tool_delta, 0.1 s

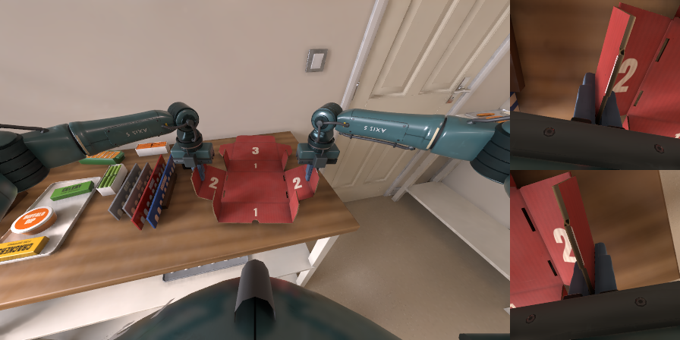R 184 398 407, 1 100 0, 100 -1 -1, 3. L -183 397 409, 0 100 0, 100 0 0, 3. Base. Head 0 42. Camera 477, 0 67 74, 100 0 0

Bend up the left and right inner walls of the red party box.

R500493486500500500503 L500507486501500500497 B500500500
